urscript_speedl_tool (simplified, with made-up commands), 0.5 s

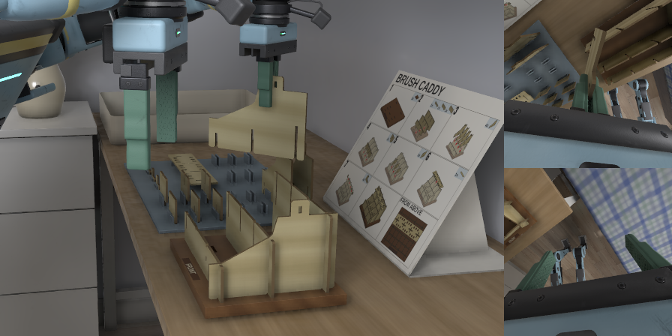R -93 158 733, 0 100 1, -10 1 -99, 110. L 29 191 1235, 0 100 2, -48 1 -88, 3. Base. Camera 1200, 0 24 97, 100 -2 0

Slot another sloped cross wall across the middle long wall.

right: speedl(in_tool([0.000, 0.000, 0.000, 0.00, 0.00, 0.00]), a=5)
right: rq_move(0)
left: speedl(in_tool([0.088, 0.158, -0.014, -0.01, 0.00, -0.71]), a=5)
left: rq_move(255)
set_base([0.000, 0.000, 0.000])
